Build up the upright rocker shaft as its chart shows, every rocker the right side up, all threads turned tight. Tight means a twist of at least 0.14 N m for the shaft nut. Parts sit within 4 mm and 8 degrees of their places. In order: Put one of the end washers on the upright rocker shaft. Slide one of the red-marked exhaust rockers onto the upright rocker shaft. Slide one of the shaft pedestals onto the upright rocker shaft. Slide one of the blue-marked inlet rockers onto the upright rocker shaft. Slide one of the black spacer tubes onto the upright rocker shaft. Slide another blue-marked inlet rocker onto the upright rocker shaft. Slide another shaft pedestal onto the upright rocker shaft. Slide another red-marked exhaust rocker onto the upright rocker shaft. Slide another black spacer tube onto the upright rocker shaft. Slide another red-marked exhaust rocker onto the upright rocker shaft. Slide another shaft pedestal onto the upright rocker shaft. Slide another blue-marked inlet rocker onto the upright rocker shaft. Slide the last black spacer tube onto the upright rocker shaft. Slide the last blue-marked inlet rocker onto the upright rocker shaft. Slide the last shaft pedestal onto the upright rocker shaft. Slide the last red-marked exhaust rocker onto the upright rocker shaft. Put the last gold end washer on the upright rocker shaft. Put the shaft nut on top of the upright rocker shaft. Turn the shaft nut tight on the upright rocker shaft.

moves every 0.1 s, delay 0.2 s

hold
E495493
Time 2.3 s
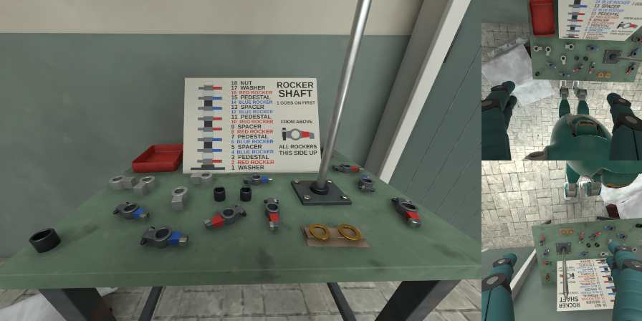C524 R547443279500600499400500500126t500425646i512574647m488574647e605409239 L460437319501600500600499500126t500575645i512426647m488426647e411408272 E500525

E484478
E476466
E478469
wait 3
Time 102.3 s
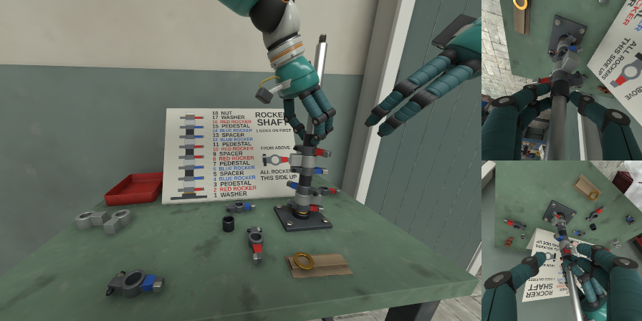C517 R558509314454580539425489435043t500469646i512529646m488530646e637460238 L535515336543589513465503594029t500522645i512475647m488478646e448442293 E494517

hold
hold
hold
hold
L496496499
L488490496
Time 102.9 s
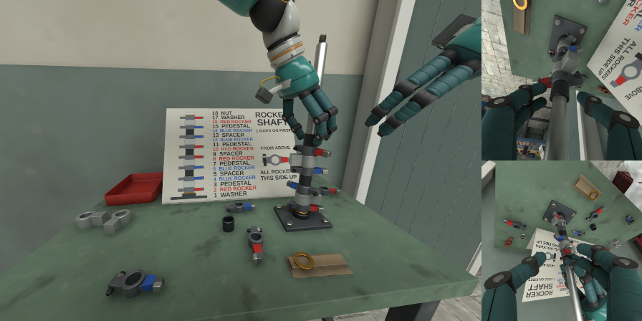C517 R558509314454580539425489435043t500469646i512529646m488530646e637460238 L535515336543589513465503594042t500530645i512471647m488471646e448442293 E494517

L477485493
L467485490
L460486489e463480489
L456486487e459481486
L454484486
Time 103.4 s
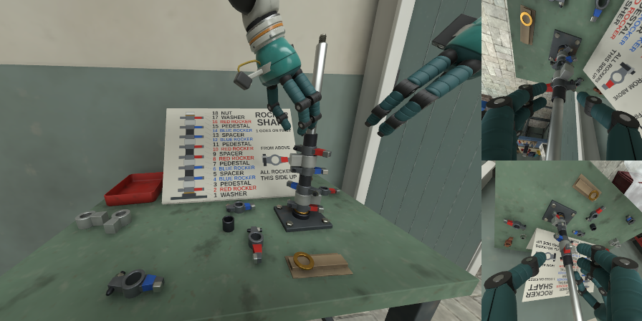C517 R558509314454580539425489435043t500469646i512529646m488530646e637460238 L520508331543589513465503593042t500530645i512471647m488471646e434434289 E494517

L453484486
L456486488
L461488489
L468489491
L476491493
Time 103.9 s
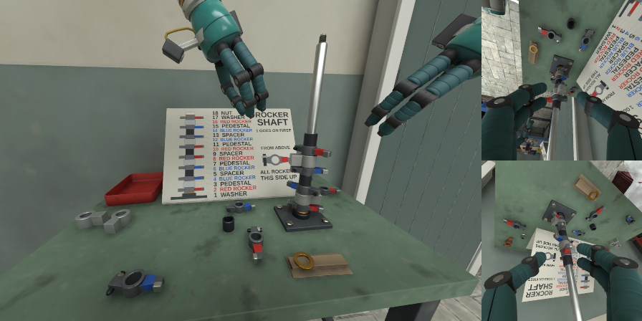C517 R558508314454580539425489435043t500469646i512529646m488530646e637460238 L496500324543589513465503593042t500530645i512471647m488471646e410428280 E494517

L485495495
hold
hold
hold
L500500500
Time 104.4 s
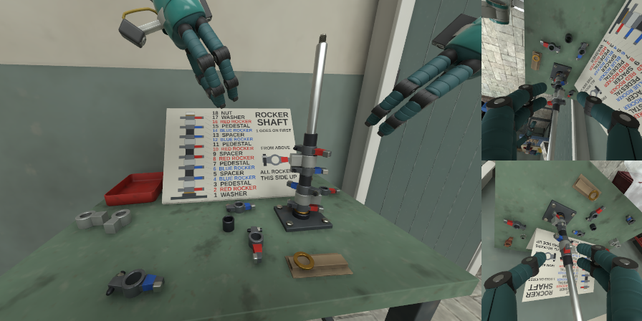C517 R558508314454580539425489435043t500469646i512529646m488530646e637460238 L489497322543589513465504594042t500530645i512471647m488471646e403428276 E494517

hold
B503496500
B508489500
B513481500
B517474500
B520470500
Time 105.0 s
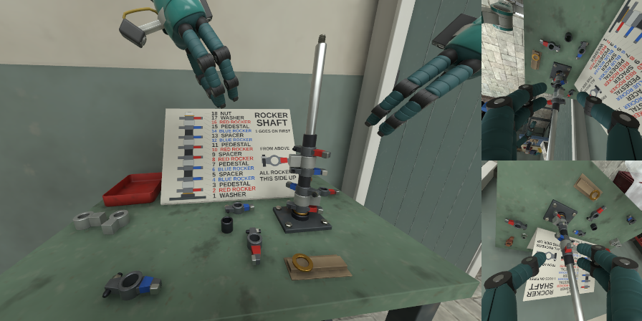C516 R558508314455580539424489435043t500469646i512529646m488530646e639460240 L489497322543589513465504594042t500530645i512471647m488471646e405428277 E494517

B521469500
B521470500
B519473500
B515478500
L499500499501500500500 B511485500
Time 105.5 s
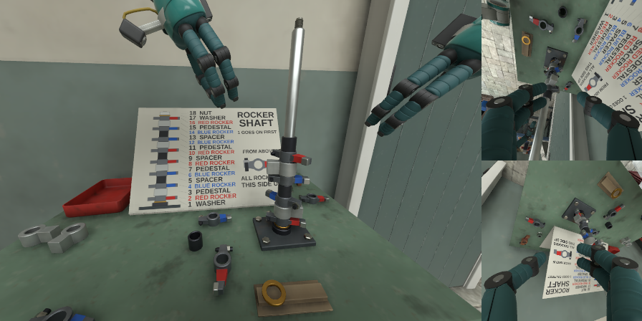C517 R558509314454580539425489435043t500469646i512529646m488530646e639460239 L489497322543589513465504593042t500530645i512471647m488471646e405427277 E494517

B505492500
L498499499
hold
hold
hold
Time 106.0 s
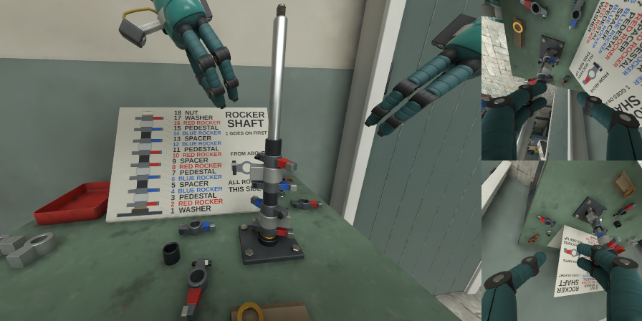C517 R558508314454580539425489435043t500469646i512529646m488530646e637460238 L489497322543589513465503594042t500530645i512471647m488471646e403427275 E494517

hold
hold
hold
E502498
E512488
E523477
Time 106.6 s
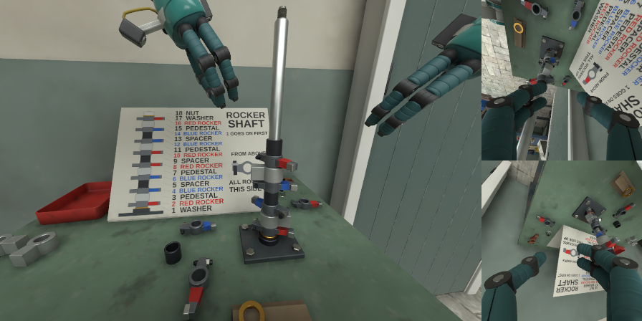C516 R558508314455580539424489436043t500469646i512529646m488530646e637460238 L489497322543589513465503594042t500530645i512471647m488471646e403427276 E494517

E525475
hold
hold
hold
hold
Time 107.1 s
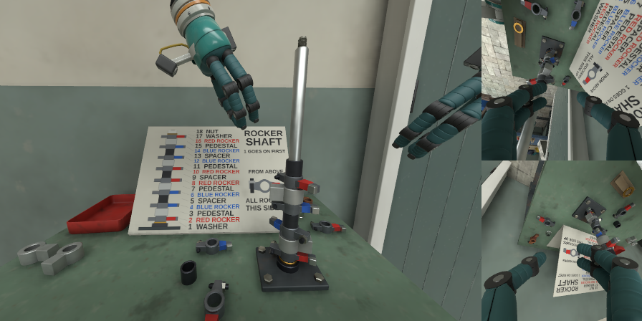C511 R566511308459580543418489443043t500469646i512529646m488530646e638463225 L499500323544589509474503597042t500530645i512471647m488471646e409430285 E500511

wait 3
R498506507500496500500t500503499m500499500
R496513515499493500500t500506499i500497500m500496500
R493522523499490500500t500502499i500499500m500499500
R492531528499489500500t500505499i500496500m500496500
R492537531499491499500t500498500i500500501m500501500
